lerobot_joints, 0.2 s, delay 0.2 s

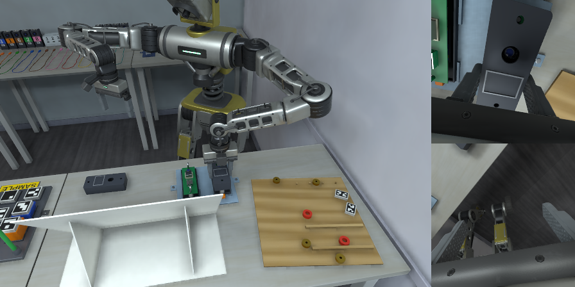R joints 102 58 -93 128 -81 91 -110, 340 -200 222, 0 0 -100, 0 -100 0, 110. L joints 81 58 -104 123 74 -75 -78, 343 214 66, 0 0 -100, -55 83 0, 58. Torso joints 433. Base. Camera 975 513 772, -69 -34 -63, -43 90 -2
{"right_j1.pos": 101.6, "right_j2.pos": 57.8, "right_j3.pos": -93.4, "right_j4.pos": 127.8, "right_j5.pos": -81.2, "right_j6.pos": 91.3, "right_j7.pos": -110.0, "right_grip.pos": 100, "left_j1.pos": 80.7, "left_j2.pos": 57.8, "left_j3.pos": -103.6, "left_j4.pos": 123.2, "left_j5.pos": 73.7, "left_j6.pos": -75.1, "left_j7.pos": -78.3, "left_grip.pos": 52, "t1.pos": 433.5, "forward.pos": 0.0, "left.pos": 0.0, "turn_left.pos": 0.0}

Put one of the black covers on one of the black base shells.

{"right_j1.pos": 101.6, "right_j2.pos": 57.8, "right_j3.pos": -93.4, "right_j4.pos": 127.8, "right_j5.pos": -81.2, "right_j6.pos": 91.3, "right_j7.pos": -110.1, "right_grip.pos": 100, "left_j1.pos": 79.6, "left_j2.pos": 57.2, "left_j3.pos": -104.1, "left_j4.pos": 122.4, "left_j5.pos": 72.4, "left_j6.pos": -74.1, "left_j7.pos": -78.1, "left_grip.pos": 42, "t1.pos": 433.5, "forward.pos": 0.1, "left.pos": 0.0, "turn_left.pos": 0.0}
